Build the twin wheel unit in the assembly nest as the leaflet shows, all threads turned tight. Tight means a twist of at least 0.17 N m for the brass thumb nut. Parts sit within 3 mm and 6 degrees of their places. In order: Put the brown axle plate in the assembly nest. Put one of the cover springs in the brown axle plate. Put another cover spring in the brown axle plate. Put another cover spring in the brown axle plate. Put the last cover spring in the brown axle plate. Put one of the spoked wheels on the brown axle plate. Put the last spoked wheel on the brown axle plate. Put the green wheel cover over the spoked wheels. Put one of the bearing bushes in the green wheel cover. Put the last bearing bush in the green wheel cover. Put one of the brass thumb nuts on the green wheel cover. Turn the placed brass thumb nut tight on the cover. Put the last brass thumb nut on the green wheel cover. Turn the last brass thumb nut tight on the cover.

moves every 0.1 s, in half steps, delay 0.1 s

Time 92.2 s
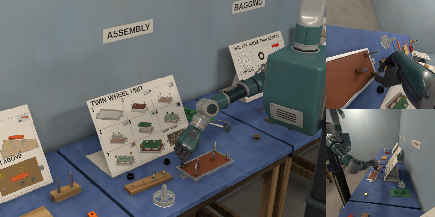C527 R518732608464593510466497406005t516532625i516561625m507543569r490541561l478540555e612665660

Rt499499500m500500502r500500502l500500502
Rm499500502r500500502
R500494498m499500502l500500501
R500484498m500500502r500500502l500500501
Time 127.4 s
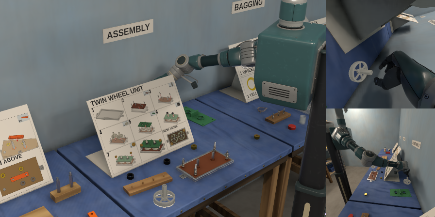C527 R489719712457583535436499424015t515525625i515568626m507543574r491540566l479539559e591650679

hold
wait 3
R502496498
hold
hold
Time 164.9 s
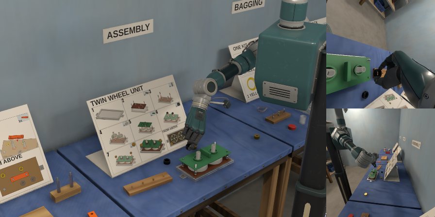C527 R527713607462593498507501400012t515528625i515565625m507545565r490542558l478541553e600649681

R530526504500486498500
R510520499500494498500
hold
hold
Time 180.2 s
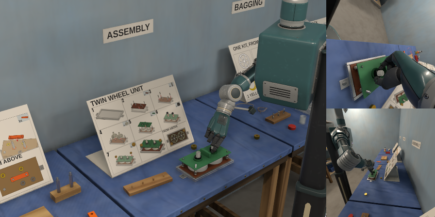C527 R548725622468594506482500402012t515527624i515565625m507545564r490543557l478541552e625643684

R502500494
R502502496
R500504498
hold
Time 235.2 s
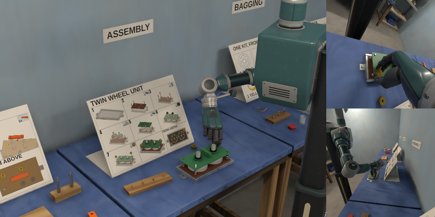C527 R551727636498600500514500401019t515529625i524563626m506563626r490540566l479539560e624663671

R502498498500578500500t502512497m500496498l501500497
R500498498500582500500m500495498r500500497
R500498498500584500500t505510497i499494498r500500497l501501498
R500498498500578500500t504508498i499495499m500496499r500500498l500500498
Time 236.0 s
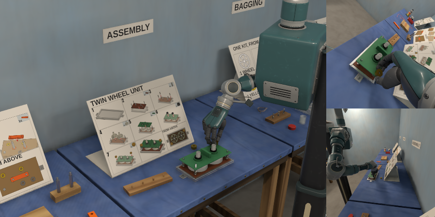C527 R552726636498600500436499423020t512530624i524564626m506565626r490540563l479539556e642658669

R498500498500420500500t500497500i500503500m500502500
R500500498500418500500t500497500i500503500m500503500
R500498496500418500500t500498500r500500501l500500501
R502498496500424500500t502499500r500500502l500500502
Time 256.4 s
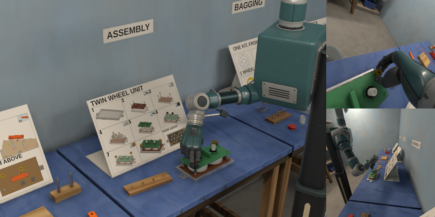C527 R529725596499600500470499405017t514530625i524563626m506562625r490543556l478542551e607679655

R502500494500604500500t503510497e591536419
R500500496502604502500t504510498i499494499
R500500496502602502500
R500500496502596500500t503508499i499496499m500498500
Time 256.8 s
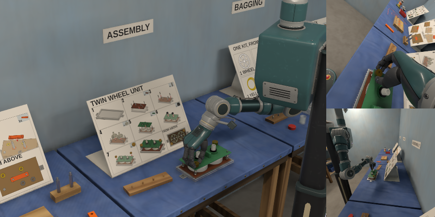C527 R530726596499600500412499452018t513530625i524563626m506562625r490543556l478542551e626686638

R500500496502560500500t501503499i499499499m500499500
R500500498502512500500t500500499i500501500m500501500
R498500500500454500500t500499500i500502500
R498500498500406500500t500499500i500503500m500502500
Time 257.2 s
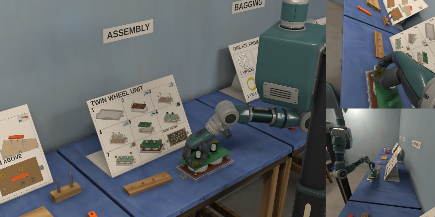C527 R530726596499600500400499492019t513529625i524563626m506563625r490543556l478542551e633690620

R500500500500386500500t500498500i500503500m500502500e425458654
R500502502500382500500t500497500i500504500m500504500
R498500498498382498500i500503500r500499502l500499501e398456592
R500498498498382498500t501498500r500499504l501498503
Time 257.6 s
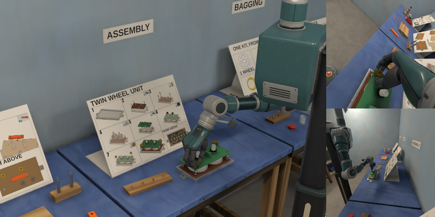C527 R530726596499600501434500425025t513526625i524566626m506566625r490543556l478542551e618682649

R500496496498380500500t501500500l501498505
R500498498498380500500t502506500i499496500m500498501r500498508l501498507
R500498496498380498500t501508500i499494500m500496501
R500498496498388498500m500495500r500499505
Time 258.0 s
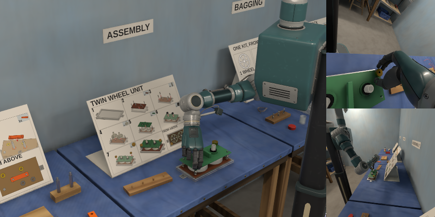C527 R529726595498600500515500401027t514526625i524568626m506568625r490541561l479539556e594675657

R500498498500432498500i500494500m500494500
R500498498500484498500t500503499i500498499m500498499
R502498498500544500500t500507498i500496499m500498499
R502500498500590500500t500511497i499495498m500497498r500500497l500500498e585524513
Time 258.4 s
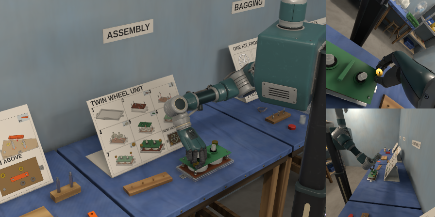C527 R529726595499600499561500420019t515530625i524564626m506564626r490540566l479539559e581672654

R502500498500612500500t501510497l501500497
R502500498500618500500m500496499r500500497
R500500496500620500500t503509498r500500497l501501497e615526487
R500500496502620500500r500500497
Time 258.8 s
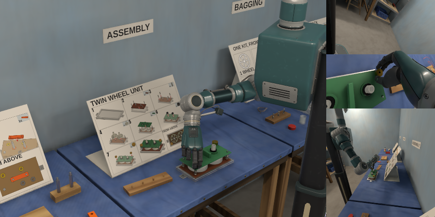C527 R529726596499600500490499401018t514531624i524564626m507564626r490540563l479539557e601677657

R500500496502620502500e608538431
R500500496502620502500r500501497l500500498
R500500496502620502500
R500500496502612502500t502507498i499496499m500497499r500500499l500500499e570538335
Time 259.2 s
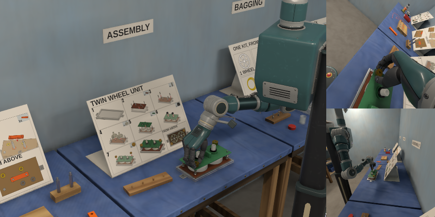C527 R530726596500600500416500445018t514531625i524563626m507564626r490540560l479540554e624685643

R500498498502570500500t501502500i500499500m500499500r500500501l500500501
R500500498502516500500t500499500i500501500m500501500r500499502
R498500498502454500500i500501500m500501500
R498500498500406500500t500499500i500502500m500502500
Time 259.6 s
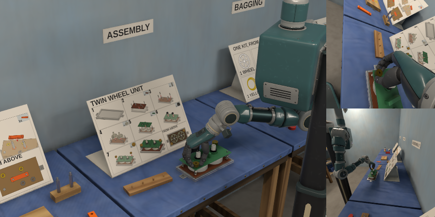C527 R530726596499600500400499492019t514529625i524564626m507564626r491540560l479540554e633689622

R498500502500386500500t500498500i500503500m500502500
R498500502500382500500t500495500i500505500m500505500r500500501l501500501e405450627
R498500498498382498500t500496499i500503499m500503499r500500502l500500502
R500498496498380498500r499501504e391462553
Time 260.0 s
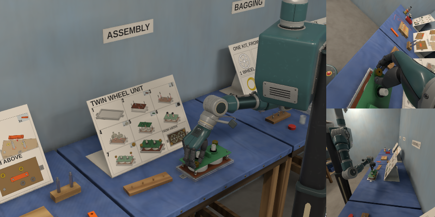C527 R530726596499600501433500425025t514527625i524567626m507567626r491540561l479540555e617681651

R500498496498380498500l500500502
R500498494496380498500t501505500i500498500m500497500r500500504l500500504
R500498496498380498500i500497500m500495500r500500502
R500498496498388500500
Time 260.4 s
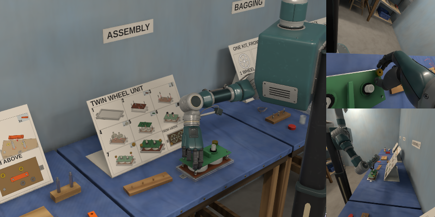C527 R529726595499600500515500401028t514525624i524568625m507568625r490540565l479539558e594674658

R500496496498430500500t500504500i500496500m500495500
R500498498500474498500t500504500m500501500
R502500498t500504500i500496501
Rt500502499i499500500m500497499
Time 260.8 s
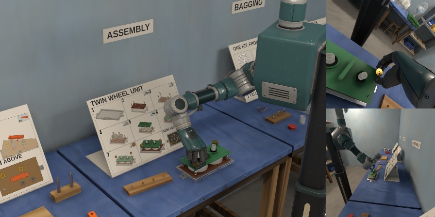C527 R529726595499600499563500422020t515530625i524565625m507565626r490540566l478540560e580671655

Rt501505498i499499499m499494498r500500498l501500498
Rr500500497
R500500496i500498500m500495499l501500497
Rt501505499i500498500r500500497
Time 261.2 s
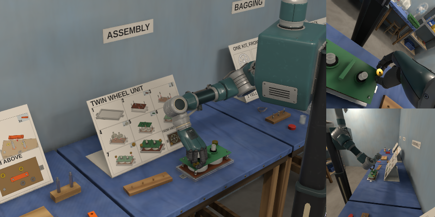C527 R529726595499600499563500422019t515531624i524564625m506564625r490540564l479540558e579671655

Rt501506499r500500497l500500498
Rl500500498
Rr500501498l500500498
Rl500501498
R502500496500526500500r500501499
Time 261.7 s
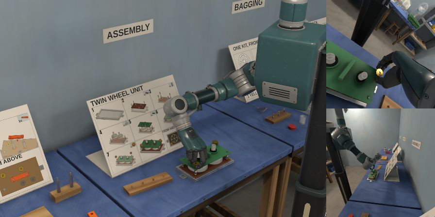C527 R529726595499600499563500422018t515530624i524564625m507564626r490540561l479540555e579671654

R502500494500572500500r500501499
R502500496500606500500
R502500496500618500500
R502500496502620502500t501508498
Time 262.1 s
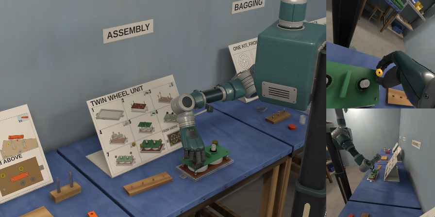C527 R529726595499600499522500403018t515530624i524564625m507563625r490541559l478541554e591674657

R502500496502620502500i499498499r499501499l500500499e616530477
R500500496500620502500
R500500496500620502500t502508498r500501498e605544416
R500500496500620502500l500501499
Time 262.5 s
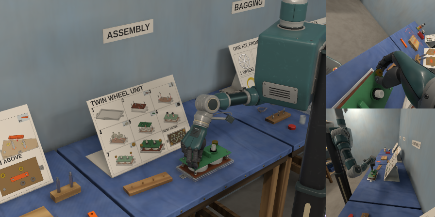C527 R530726595500600500439500421018t514530624i523564625m507563626r490542559l478541553e615680653

R500500496502620502500
R500498496502592500500t501504499i500499500m500498499
R500498498502544500500t500499500i501500500m500499500r499500501l500499501
R498500498502484500500i500501500m500501500
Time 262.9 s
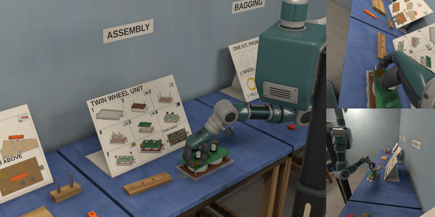C527 R530726596500600499401500490019t514530624i523564625m507564626r490543557l478542552e631689626

R498500498502426500500t501498500i500502500m500501500
R500502500500394500500t501498500i499503500m500502500
R500502502500384500500t500498500i500503500m500503500e415448636
R498500500498382500500t500498500i500501500
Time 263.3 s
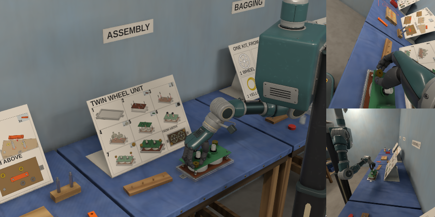C527 R530726595499600500413500450023t514528624i523566625m507565626r489543558l478541553e624685643

R498498496498382500500t500498500m500503500r500499501l501500501e394456570
R500498498498382500500m500501499r501498503l501499503
R500496496498380498500i500501500r501499504
R500496498498380498500t501506500i500497501m500494500r500499506l501499505
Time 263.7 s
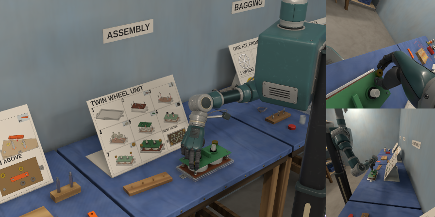C527 R530726595498600500482500402027t514526624i523567625m507569626r490542560l478540554e602675659

R498498496498380498500t501506500m500495500r500499505
R500498496498408500500i500496500m500495500
R500498496500456500500t500500499i500493500m500500499
R502500498502514498500t500503499i500497499m500498499
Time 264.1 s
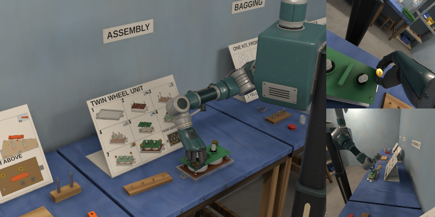C527 R529726595498600499558500419020t515529625i524565626m507564626r490540566l479539559e580670656

R502500498502570498500t500508498i500496499m500497499r500501498l500500498
R502500498500604500500t501508499i499498499r500500497
R502500498500616502500l500500497e615526511
R500500498500620500500r500500497
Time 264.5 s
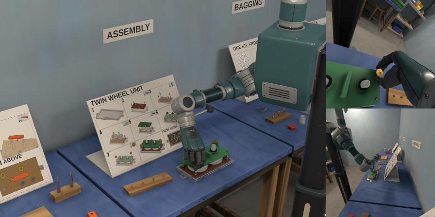C527 R530726595499600500522500403019t514530624i524563626m507564625r490540564l479539558e591673659

R500500496500620500500i499496499m499496499r500500497l501501498
R500500496502620502500t502507498r500500497l501501498e610534455
R500500496502620502500t502507498r500500497l501501498
R500500496502620502500l500500498e598554378
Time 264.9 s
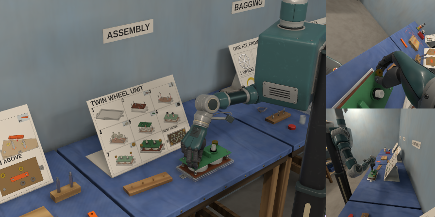C527 R530726596500600500439500421018t515530625i523564626m506564625r490540561l479540555e614679655

R500500496502620502500r500501498l500501498
R502500498502594502500t501504499i500498499m500498499r500501500l500500499
R500500498502544500500t499500500i500501500m500501500r500500501l500500501
R500500498502484500500t500499500
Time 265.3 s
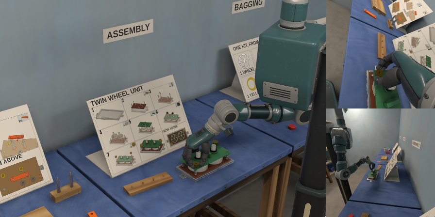C527 R530726596499600499400499490018t515530624i523564626m506564625r490541559l479541553e631689628

R498502498502426500500t500498500i500502500m500501500
R498502500502392500500t501498500i500503500m500502500
R498500502500382498500t500497500i500503500m500503500
R500500500498382498500t500497500i500503500m500503500e399446604
